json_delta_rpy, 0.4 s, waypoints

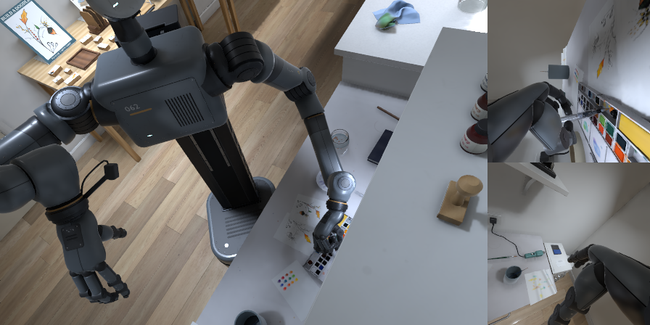R 494 -107 1258, 0 0 -100, 100 0 0, 96, tips 17 -13 122, 29 106 123, 6 107 125, -18 107 121. L 449 342 794, 74 13 -66, -30 94 -15, 1, tips 17 -33 108, 25 -57 109, 6 -44 69, -13 -41 62. Base. Camera 710 230 1796, -56 -9 -82, 17 96 -22

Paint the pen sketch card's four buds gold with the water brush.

{"right": {"position": {"x": 0.2, "y": -0.3, "z": -0.1}}, "left": {"position": {"x": -1.4, "y": 2.7, "z": 11.9}, "grip": 0.00, "thumb": {"thumb_x": 0.5, "thumb_y": -2.3, "thumb_z": -0.8}, "index": {"index_x": 0.1, "index_y": 2.0, "index_z": -0.9}, "middle": {"middle_x": 0.0, "middle_y": 0.0, "middle_z": 0.7}, "ring": {"ring_x": 0.1, "ring_y": -0.1, "ring_z": 0.2}}, "base": {"forward": 0.4, "left": 0.0, "turn_left": 0.0}}
